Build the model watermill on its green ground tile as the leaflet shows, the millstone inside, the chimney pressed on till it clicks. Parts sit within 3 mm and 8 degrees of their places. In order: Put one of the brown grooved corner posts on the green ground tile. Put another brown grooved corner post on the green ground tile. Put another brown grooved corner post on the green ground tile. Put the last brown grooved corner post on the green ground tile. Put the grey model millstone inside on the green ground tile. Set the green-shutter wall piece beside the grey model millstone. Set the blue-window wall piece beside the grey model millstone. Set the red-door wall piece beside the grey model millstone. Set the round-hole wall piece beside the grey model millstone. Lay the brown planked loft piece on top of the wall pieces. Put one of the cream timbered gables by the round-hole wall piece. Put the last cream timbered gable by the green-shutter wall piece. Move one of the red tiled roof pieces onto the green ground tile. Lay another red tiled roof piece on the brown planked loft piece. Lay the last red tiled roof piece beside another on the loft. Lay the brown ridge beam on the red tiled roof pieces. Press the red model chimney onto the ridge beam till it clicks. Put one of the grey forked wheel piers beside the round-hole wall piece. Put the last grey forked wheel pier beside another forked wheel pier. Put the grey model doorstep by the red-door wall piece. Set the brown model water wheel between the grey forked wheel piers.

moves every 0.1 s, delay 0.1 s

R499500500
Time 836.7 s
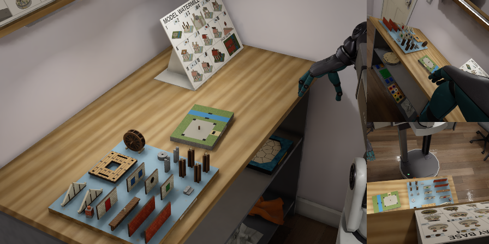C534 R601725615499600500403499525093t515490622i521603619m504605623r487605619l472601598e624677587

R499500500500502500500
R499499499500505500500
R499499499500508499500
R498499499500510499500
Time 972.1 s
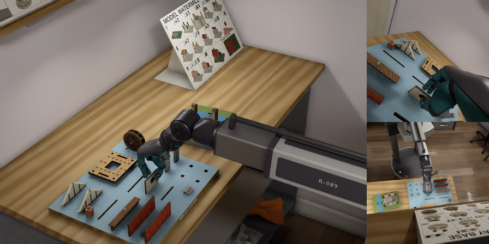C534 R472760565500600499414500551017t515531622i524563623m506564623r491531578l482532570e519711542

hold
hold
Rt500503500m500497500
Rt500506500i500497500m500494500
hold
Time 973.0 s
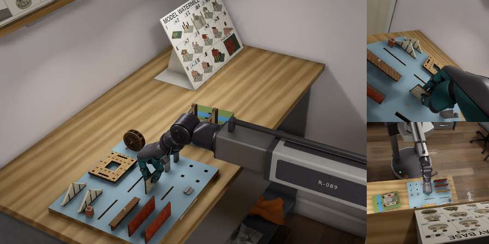C534 R472762565500600499414500551005t515538623i524560622m506556624r491531578l482532570e519713542

Ri500496499
Ri500501500
hold
Ri500498500
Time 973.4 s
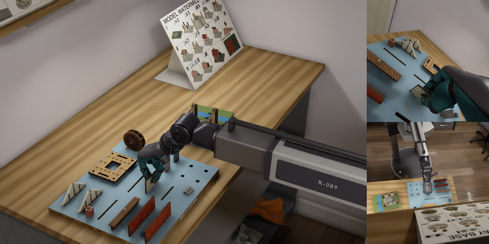C534 R472762565500600499414500551004t515537622i524556621m506556623r491531578l482532570e519713542

Ri500502501
hold
Ri500501500
Ri500496499
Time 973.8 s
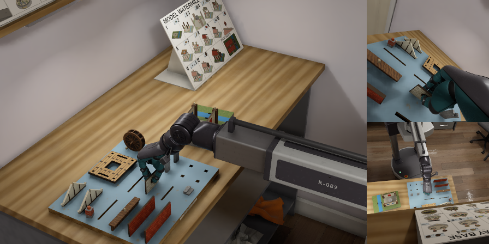C534 R472762565500600499414500551005t515537622i524558622m506556623r491531578l482532570e519713542

Ri500497499
Ri500501500
Ri500499500
Ri500503501
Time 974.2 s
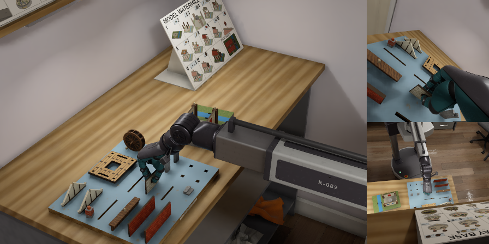C534 R472762565500600499414500551003t515537622i524556621m506556623r491531578l482532570e519713542

hold
Ri500499500
Ri500496499
hold
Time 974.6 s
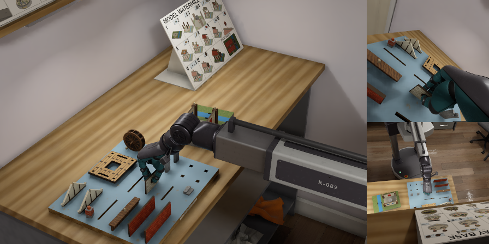C534 R472762565500600499414500551005t515537622i524558622m506556623r491531578l482532570e519713542

Ri500495499
Rt501507498i499498500m500496499r500500499
Rt502514495i498495499m499493497r500499496l501499497
Rt503519492i498494498m499491496
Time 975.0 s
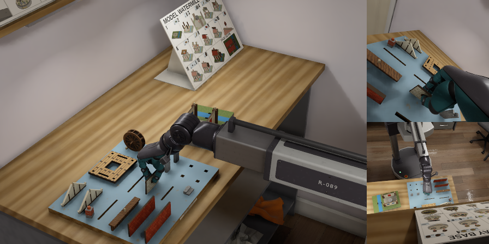C534 R472762565500600499414500551002t515537622i524554621m506555623r491531578l482532570e519713542

R500495501t502518492i499493498r500499496l502499496
R500489501i499492497r500499496l502500496
R500487500r500499496l502500496
R499488500m499491496r500499496l501499496
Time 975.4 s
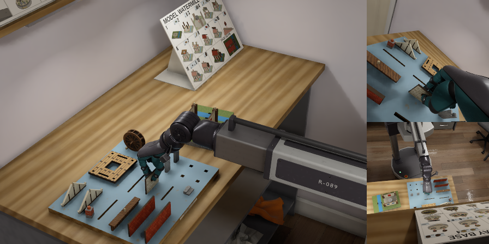C534 R472760565500600499414500551000t515539621i524554621m506555623r492530574l483531565e519712542

R499490500r500499496l500499496
R499493501
R500496501r500499496l500500497
Rr500499496
